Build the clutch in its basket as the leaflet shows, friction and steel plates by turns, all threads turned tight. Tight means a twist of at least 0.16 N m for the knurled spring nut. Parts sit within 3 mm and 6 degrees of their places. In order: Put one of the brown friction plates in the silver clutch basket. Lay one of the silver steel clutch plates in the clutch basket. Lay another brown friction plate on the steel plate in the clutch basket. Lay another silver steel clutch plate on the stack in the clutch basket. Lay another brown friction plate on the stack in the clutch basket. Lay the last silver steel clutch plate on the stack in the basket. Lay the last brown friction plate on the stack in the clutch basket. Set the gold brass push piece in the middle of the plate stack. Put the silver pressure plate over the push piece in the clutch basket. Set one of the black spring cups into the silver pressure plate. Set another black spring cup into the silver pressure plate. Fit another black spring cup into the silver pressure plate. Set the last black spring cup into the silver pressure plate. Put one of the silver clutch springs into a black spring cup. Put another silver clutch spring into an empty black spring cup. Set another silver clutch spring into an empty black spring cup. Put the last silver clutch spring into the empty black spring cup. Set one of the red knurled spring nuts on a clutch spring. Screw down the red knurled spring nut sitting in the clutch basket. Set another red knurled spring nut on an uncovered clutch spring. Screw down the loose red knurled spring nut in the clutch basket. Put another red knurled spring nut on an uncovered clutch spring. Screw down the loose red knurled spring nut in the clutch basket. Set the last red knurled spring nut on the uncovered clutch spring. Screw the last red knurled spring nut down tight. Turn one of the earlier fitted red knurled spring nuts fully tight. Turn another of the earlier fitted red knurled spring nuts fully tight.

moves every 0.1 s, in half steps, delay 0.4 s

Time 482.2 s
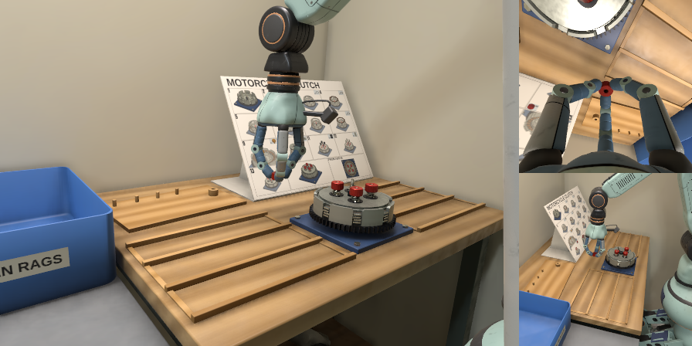C514 R516538419499600500427500431016t500485646i514508646m486508646e569426368

R558494497500424497500
R537500500499444498500
R520502502500466500500
R508502501502484499500
hold
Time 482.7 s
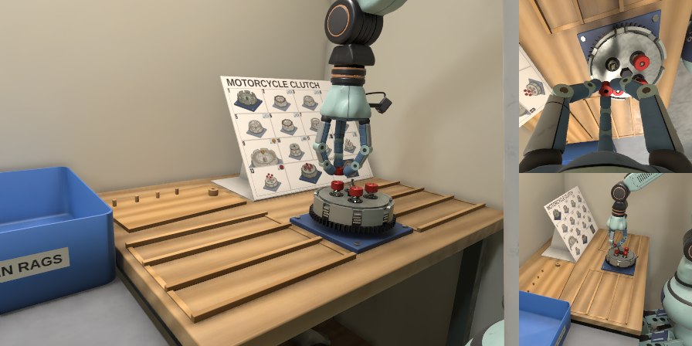C514 R542535417500600500504500400016t500485646i514508646m486508646e579422357

hold
hold
R498500501497500500500
R498504501
R498506501
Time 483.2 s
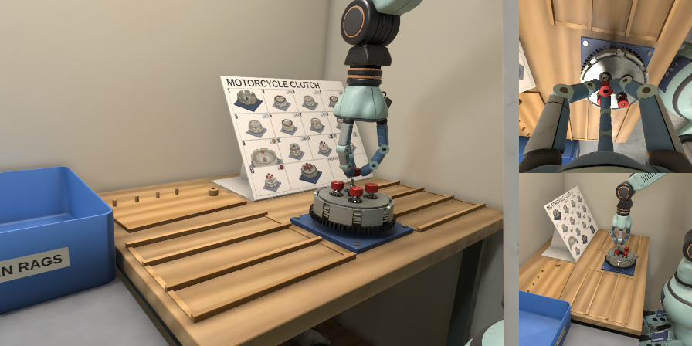C514 R546535417500600501526501404016t500485646i514508646m486508646e580422356

R500506500
R500508500
R500512500t500508497i489496496m510493495
R500510500
R500506500
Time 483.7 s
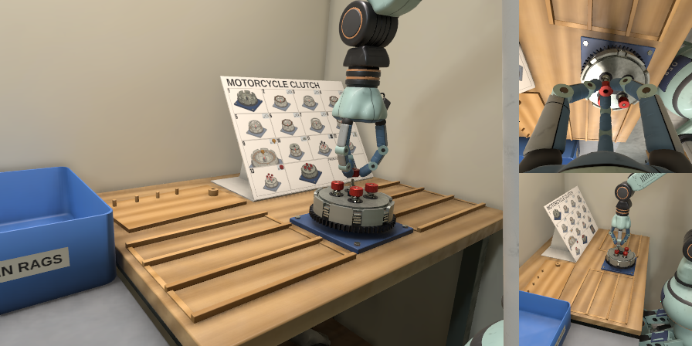C514 R546536418500600499526499404016t500485646i514508646m486508646e579422357

R500504500
R500504500
Ri491494495m512494494
hold
hold
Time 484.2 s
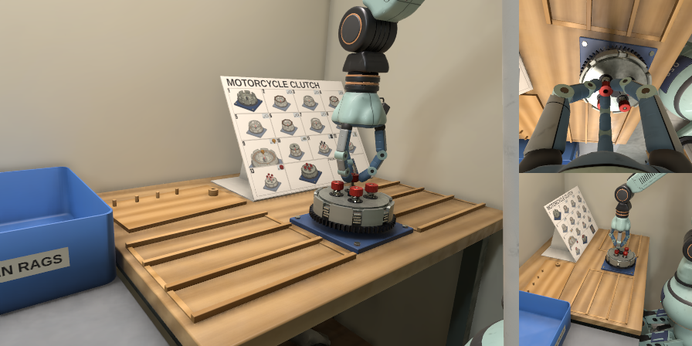C514 R546538417500600499526499404016t500485646i513509646m485508646e579423359

R500500500501546502500
R502500499501592502500
R502500499500610500500
R500500497499612498500
R500500497499610498500
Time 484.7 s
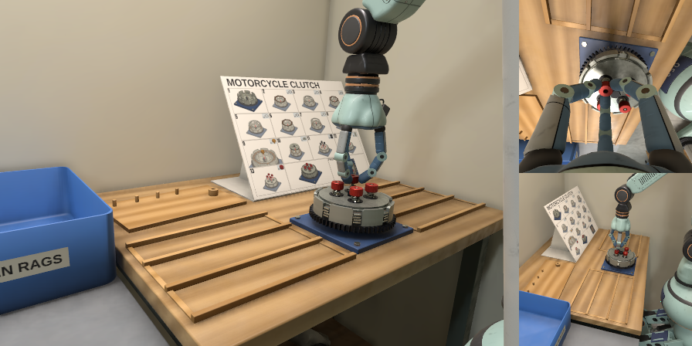C514 R546539417500600499526499404016t500485646i514508646m485508646e578423359

R499500498500612500500
R499502498500612500500
R499502498500612500500
R500500500499612498500
R499500498498612501500
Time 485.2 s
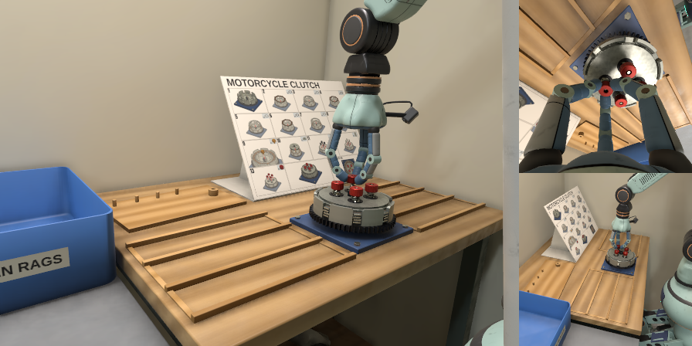C514 R546539417500600500429500429016t500485646i514508646m485508646e579422358

R497500500500612500500
R498500501500612500500
R498500501500612500500
R498500501498612501500
R498500501498610501500
